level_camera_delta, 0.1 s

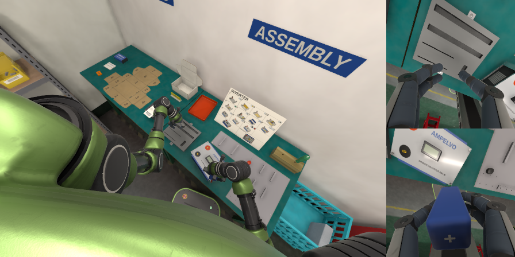R 113 787 152, 2 100 -1, 92 -2 -39, 35, tips 0 -27 144, 12 25 146, -12 25 145. L -111 866 497, 1 100 -1, 95 -1 -31, 30, tips 0 24 146, 12 -23 146, -12 -23 146. Base. Camera 1015, 0 87 49, 100 0 0

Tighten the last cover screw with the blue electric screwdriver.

R501505499500500500485t500528490i500478493m500478493 L500500500500500500501t500500499i500500500m500500500 B500500500
